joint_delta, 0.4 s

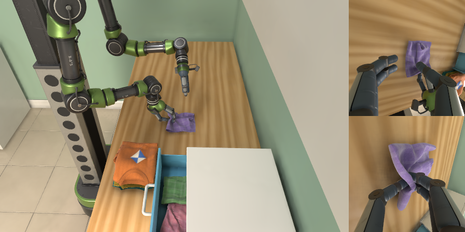R joints -31 -14 100 0 -87 31, 409 -76 812, 63 0 -78, 78 0 63, 0, tips 0 -4 141, 12 8 145, -12 9 145. L joints -6 -1 98 60 -84 94, 482 37 912, 13 -35 -93, -2 -94 35, 38, tips 0 28 146, 12 -27 147, -12 -27 146. Torso joints 723. Base. Camera 470 -1089 1765, -3 74 -67, 100 3 -1

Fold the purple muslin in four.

R500499500500500500500t500512493i500488494m500487493 L371594385356558612499t500500500i500500500m500500500 B500500500
